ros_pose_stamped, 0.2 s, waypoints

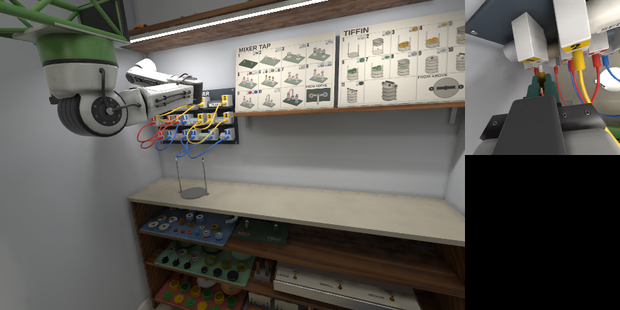R 932 335 459, 50 33 -80, 0 -92 -38, 13. Base. Camera -27 -485 476, 90 36 -26, 36 -93 -7
pose: {position: {x: 0.9320, y: 0.3352, z: 0.4591}, orientation: {x: -0.948, y: 0.049, z: -0.252, w: 0.189}}
gripper: {position: 0.0132}
base: {forward: 0.0000, left: 0.0000, turn_left: 0.000}

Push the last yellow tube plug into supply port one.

pose: {position: {x: 0.9381, y: 0.3371, z: 0.4609}, orientation: {x: -0.948, y: 0.049, z: -0.252, w: 0.189}}
gripper: {position: 0.0000}
